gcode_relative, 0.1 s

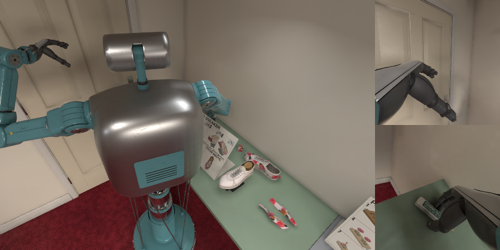R 435 -515 19, -9 12 -99, 56 -81 -15, 38, tips 15 20 124, 21 73 125, 4 73 125. L 397 275 689, 28 -76 -59, -91 -2 -41, 96, tips 15 12 123, 21 -106 124, 4 -106 125. Base. Camera -606 71 1038, 71 -27 -65, -34 -94 2

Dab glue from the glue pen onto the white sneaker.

T1 G91 G1 X0.0 Y0.0 Z0.0 A0.0 B0.0 C0.0 S32.8
T1 M100 (thumb) -0.1 2.6 0.0
T1 M100 (index) 0.0 -2.4 -0.2
T1 M100 (middle) 0.0 -2.1 0.0
